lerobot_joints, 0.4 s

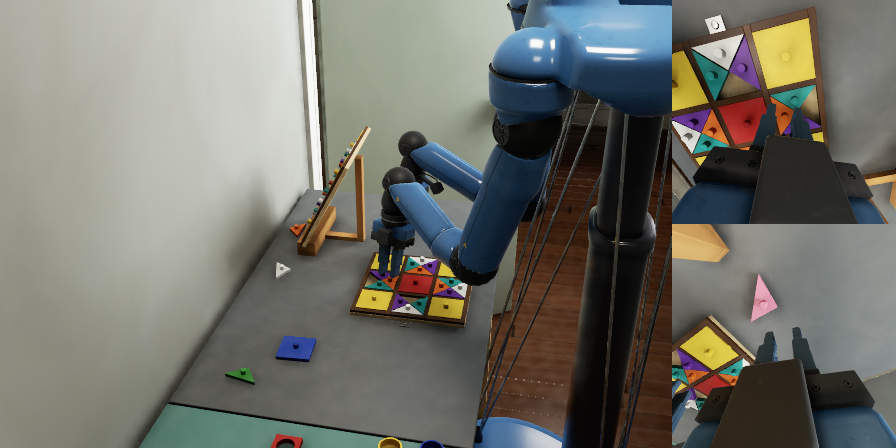R joints 21 -6 117 0 -110 2, 373 -326 863, 2 -1 -100, -38 -93 0, 25. L joints -50 15 91 -11 -110 114, 384 -83 858, 8 18 -98, 92 -39 0, 24. Torso joints 706. Base. Camera 60 1460 1858, 25 -84 -48, -97 -26 -4
{"right_j1.pos": 20.5, "right_j2.pos": -6.0, "right_j3.pos": 117.4, "right_j4.pos": 0.0, "right_j5.pos": -110.2, "right_j6.pos": 1.7, "right_grip.pos": 27, "left_j1.pos": -49.9, "left_j2.pos": 14.7, "left_j3.pos": 90.6, "left_j4.pos": -11.0, "left_j5.pos": -110.2, "left_j6.pos": 113.7, "left_grip.pos": 25, "t1.pos": 706.3, "forward.pos": 0.0, "left.pos": 0.0, "turn_left.pos": 0.0}

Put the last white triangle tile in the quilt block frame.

{"right_j1.pos": 7.1, "right_j2.pos": -5.7, "right_j3.pos": 116.6, "right_j4.pos": -1.8, "right_j5.pos": -105.5, "right_j6.pos": 18.4, "right_grip.pos": 27, "left_j1.pos": -40.6, "left_j2.pos": 5.9, "left_j3.pos": 103.8, "left_j4.pos": -8.7, "left_j5.pos": -112.2, "left_j6.pos": 104.6, "left_grip.pos": 27, "t1.pos": 706.3, "forward.pos": 0.0, "left.pos": -0.1, "turn_left.pos": 0.0}
